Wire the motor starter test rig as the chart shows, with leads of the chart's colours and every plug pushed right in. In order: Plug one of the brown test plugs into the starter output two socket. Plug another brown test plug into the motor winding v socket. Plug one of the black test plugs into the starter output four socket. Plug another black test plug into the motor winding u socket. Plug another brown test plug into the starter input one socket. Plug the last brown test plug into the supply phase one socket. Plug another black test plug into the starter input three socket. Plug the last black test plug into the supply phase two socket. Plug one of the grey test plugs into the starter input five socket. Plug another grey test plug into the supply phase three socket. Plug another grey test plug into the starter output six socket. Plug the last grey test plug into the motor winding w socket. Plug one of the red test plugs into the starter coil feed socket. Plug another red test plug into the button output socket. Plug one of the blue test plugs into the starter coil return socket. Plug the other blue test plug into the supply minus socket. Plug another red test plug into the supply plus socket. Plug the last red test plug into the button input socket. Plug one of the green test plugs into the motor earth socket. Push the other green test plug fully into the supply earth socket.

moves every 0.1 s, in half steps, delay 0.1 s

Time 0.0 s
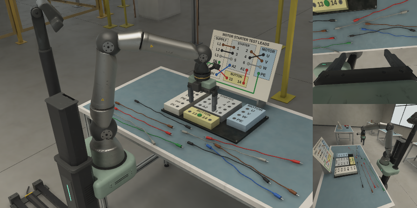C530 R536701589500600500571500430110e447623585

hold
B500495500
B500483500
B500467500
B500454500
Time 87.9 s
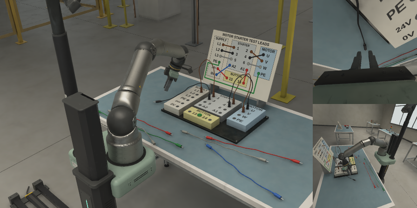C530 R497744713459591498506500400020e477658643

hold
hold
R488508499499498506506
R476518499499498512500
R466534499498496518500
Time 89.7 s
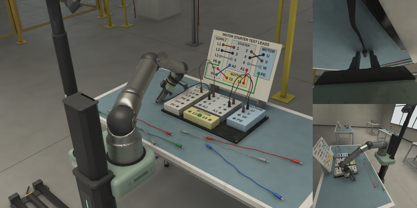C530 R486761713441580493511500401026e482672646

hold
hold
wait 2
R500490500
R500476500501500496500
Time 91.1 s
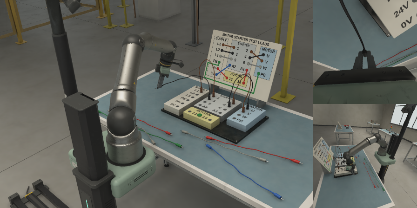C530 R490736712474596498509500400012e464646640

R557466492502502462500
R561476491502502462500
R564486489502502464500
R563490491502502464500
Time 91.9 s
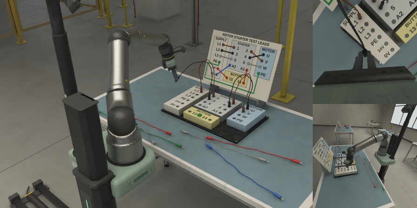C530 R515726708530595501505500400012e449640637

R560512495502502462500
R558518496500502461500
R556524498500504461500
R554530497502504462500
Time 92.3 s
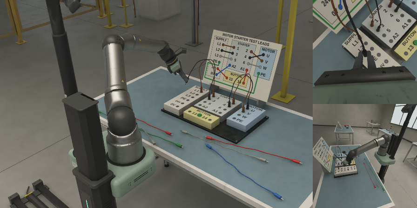C530 R529728706556583502503500400012e442647640

R547534498502502464500
R535538499499502465500
R522538501500502473500
R512534501499500484500
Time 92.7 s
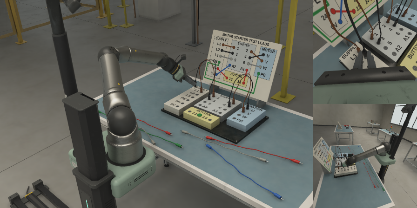C530 R539735706576565500501500400012e434664647

R506524499
R502516498500500498500
hold
hold
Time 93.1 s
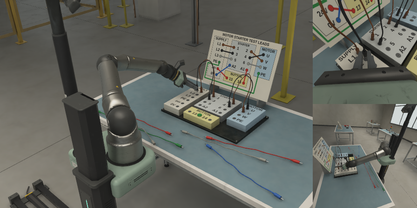C530 R541741706581559500501500400012e431673648

hold
R498508500500500498500
R496512501501500496500
R496514501501500496500
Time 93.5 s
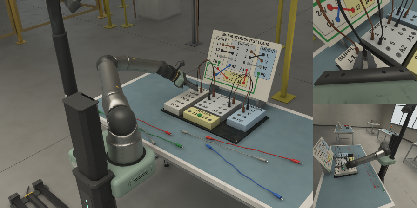C530 R541741706581559500500500400012e431674649

R500512500
R500512500
R500514500
R500516500
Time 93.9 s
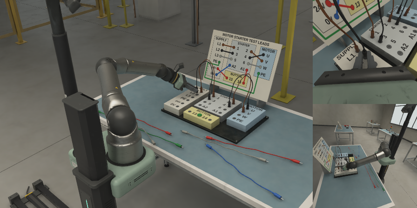C530 R540744706582557501500500400012e430677649

R498518500
R498520500
R500522500
R500526500
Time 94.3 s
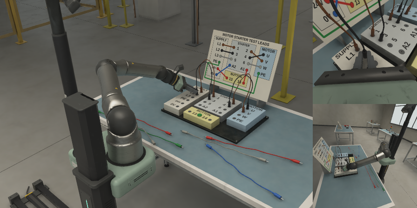C530 R540746706583556501501501400012e430679649

R500524500
R498522500
hold
R498514500
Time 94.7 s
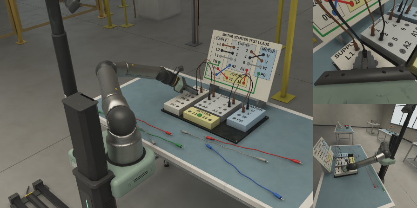C530 R540748706583555501501501400012e429681650

R498506500
hold
R498504500
hold
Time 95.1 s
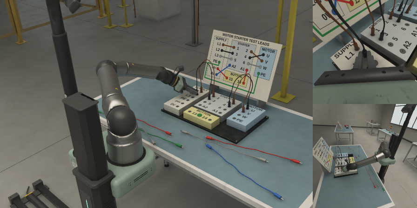C530 R541748706583556501501501400012e430680649

hold
R498504500500500502515
R498504500500500502508
hold
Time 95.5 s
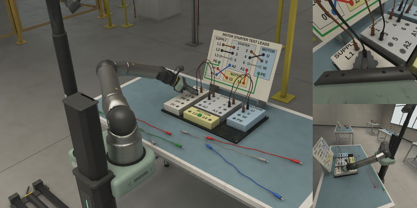C530 R540748706582557501501501400018e430680649

R500500500
hold
hold
R492496500
R484488499
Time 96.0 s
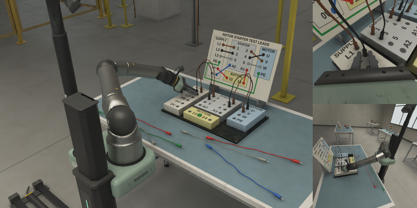C530 R540748706582557501501500400020e430679649

R469476500500498502500
R459468499499496504500
R451464498500488510500
R449462497499478516500
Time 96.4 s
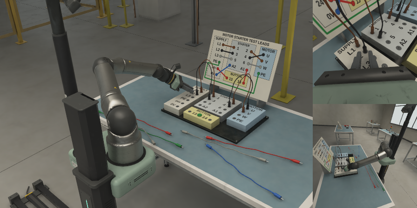C530 R534743706581559502502500400020e426674647

R452460494498474520500
R451460491495472523500
R452462484495470523500
R454466476493470523500
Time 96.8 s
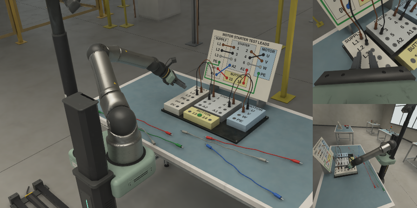C530 R523735705570570515521500402020e425652639

R456474468491472523500
R457478462491472523500
R458484456491472523500
R461490453489470522500
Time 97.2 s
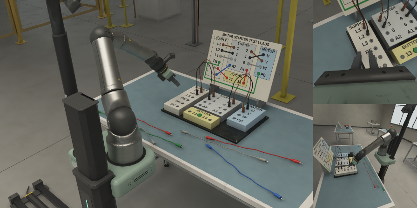C530 R513729698553581525542500409020e435630626

R464494451486470519500
R464496449486472519500
R464500447486472519500
R467502446484472519500
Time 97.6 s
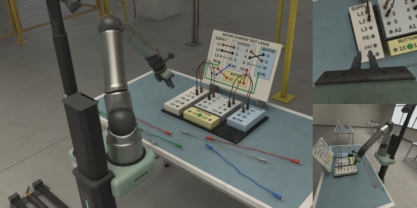C530 R505727687534590526561500421020e448616612

R467502446482470519500
R469504444482470517500
R471506443480472516500
R471506445481472514500
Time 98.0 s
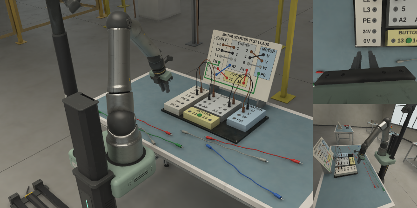C530 R497727675517596521578500437020e457610603

R473506443479472514500
R476504442479472512500
R476506442479470512500
R476506442477470509500
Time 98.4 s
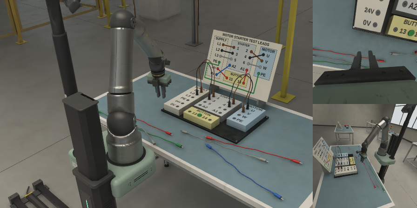C530 R491728662504600508590500455020e461608598

R478506442476472507500
R478506442476472507500e492500500
R476506442476470505500
R475508444477472503500
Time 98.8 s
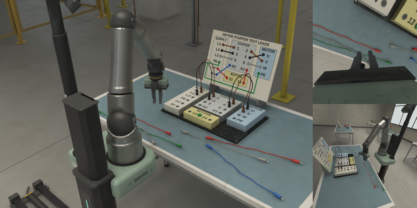C530 R486730649498600491597500477020e461607596

R475508444477472503500
R475510444475470501500
R475516445476470499500
R475522447476472499500
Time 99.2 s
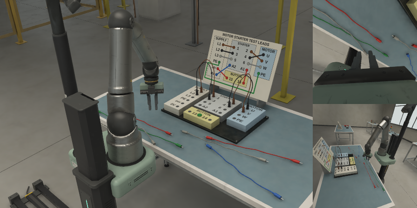C530 R481731637500596473600500499020e459607596

R477532454476472499500
R482538461476472497500
R489540475478472495500
R493536486481474494500
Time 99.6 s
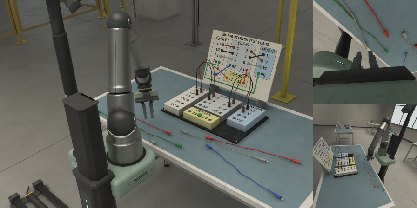C530 R476738627509590457598500521020e457610603

R497526495485480495500
R500516500491488496500
R500508500496494499500
R500502500498498500500
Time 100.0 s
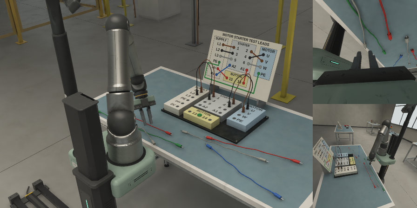C530 R475744625520584449593500536020e454616612

hold
hold
R503482505500494500506
R503464513500486500500
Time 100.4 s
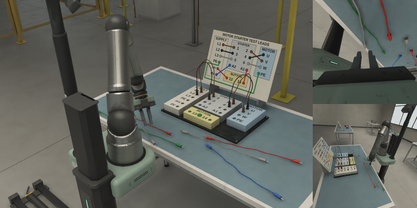C530 R475744625520583449593500537020e453616612

R488452538500480500500
R472456562498474500500
R468498552498472500500
R475540529500474500500
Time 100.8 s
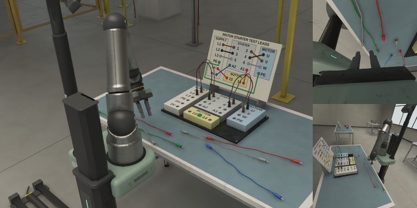C530 R472735633527583452587500550026e451613608

R485548513500480500500
R495532503502486500500
R500516498
R500504500
